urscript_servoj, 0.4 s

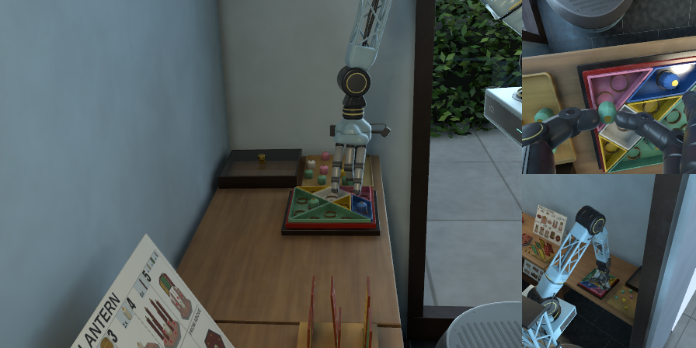R joints 25 37 15 129 -16 15 -69, 549 -77 879, 3 8 -100, 30 95 9, 18, tips 0 -24 158, 30 108 170, 0 18 160, -30 106 170. Torso joints 570. Base. Camera 762 1537 1551, 3 -93 -37, -100 0 -6
servoj([0.4355, 0.6462, 0.2660, 2.2490, -0.2868, 0.2632, -1.2124])
rq_move(224)
set_thumb([0.000, -0.024, 0.158])
set_index([0.030, 0.108, 0.170])
set_middle([0.000, 0.018, 0.160])
set_ring([-0.030, 0.106, 0.170])
set_torso([0.570])
set_base([0.000, 0.000, 0.0000])

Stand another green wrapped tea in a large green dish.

servoj([0.2195, 0.6711, 0.2872, 2.1884, -0.2970, 0.3058, -1.1881])
rq_move(249)
set_thumb([0.000, -0.021, 0.157])
set_middle([0.000, 0.015, 0.159])
set_ring([-0.030, 0.105, 0.171])
set_base([0.000, 0.000, 0.0002])
